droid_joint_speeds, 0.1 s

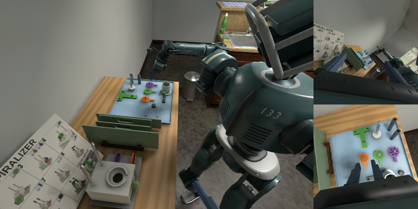R joints 98 145 -90 128 -100 72 18, 168 -582 188, 38 -25 -89, -57 -82 -1, 31. L joints 57 32 -14 88 -58 86 -18, 484 135 423, -7 -99 -10, -91 2 42, 110. Torso joints 453. Base. Camera 537 190 715, -35 -66 -66, -89 46 1

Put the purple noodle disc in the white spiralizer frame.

[-0.02, -0.01, -0.02, -0.07, 0.01, 0.00, -0.07, 0.72, 0.01, -0.01, -0.01, -0.02, 0.00, 0.01, -0.01, 0.00, 0.000, 0.000, 0.000, 0.00]
